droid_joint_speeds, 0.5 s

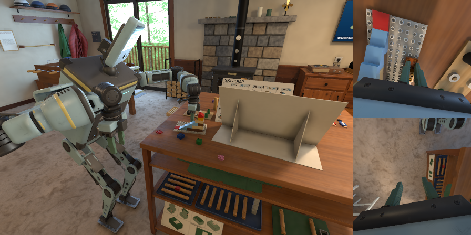R joints 136 65 -84 127 -75 101 -127, 399 -285 151, 0 1 -100, -18 98 1, 50. L joints 129 53 -100 106 92 -83 63, 509 270 29, 0 0 -100, -17 98 0, 12. Torso joints 319. Base. Camera 839 -711 540, -37 82 -43, 91 41 0

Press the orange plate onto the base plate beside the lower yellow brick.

[0.00, 0.01, 0.00, 0.01, 0.00, 0.00, 0.00, 0.54, 0.03, 0.01, 0.03, 0.01, 0.03, -0.04, 0.01, 0.89, 0.000, 0.000, 0.000, 0.000]
